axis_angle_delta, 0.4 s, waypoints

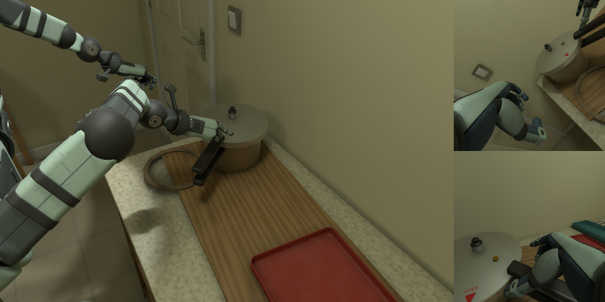R 607 84 200, 52 48 -70, 71 -70 5, 60, tips 12 -10 103, 13 87 104, 5 37 63, -8 34 56. L 476 344 223, 17 -1 -98, -98 0 -17, 25, tips 13 -13 91, 13 -66 92, 6 -37 63, -8 -34 56. Base. Camera 324 -600 712, 33 71 -62, 90 -43 0

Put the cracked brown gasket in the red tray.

right position: -1.7 0.5 0.8; rotation: -0.57 0.22 0.80 7.7; gripper: 3.4; thumb: 0.0 2.0 -1.2; index: 0.0 -1.4 -1.0; middle: 0.0 0.0 0.0; ring: 0.0 0.0 0.0
left gripper: 2.6; thumb: 0.0 0.0 0.0; index: 0.0 0.0 0.0; middle: 0.0 0.0 0.0; ring: 0.0 -0.1 0.0
base: 0.0 0.0 0.0
